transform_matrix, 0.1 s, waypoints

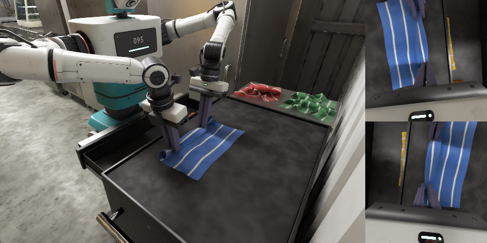R 448 -158 977, 3 21 -98, 100 -1 3, 12. L 449 7 977, 3 -21 -98, -100 0 -3, 4. Base. Camera 780 -538 1382, -52 67 -53, 79 61 0
right matrix: 0.000 1.000 0.032 0.448 0.978 -0.007 0.209 -0.158 0.210 0.031 -0.977 0.977; gripper: 0.012
left matrix: -0.007 -1.000 0.028 0.449 -0.977 0.001 -0.214 0.007 0.213 -0.028 -0.977 0.977; gripper: 0.004
base: 0.000 0.000 0.000

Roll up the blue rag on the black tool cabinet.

right matrix: 0.005 1.000 0.018 0.454 0.979 -0.009 0.205 -0.157 0.205 0.016 -0.979 0.975; gripper: 0.006
left matrix: -0.006 -1.000 0.029 0.454 -0.978 0.000 -0.208 0.010 0.208 -0.029 -0.978 0.973; gripper: 0.006
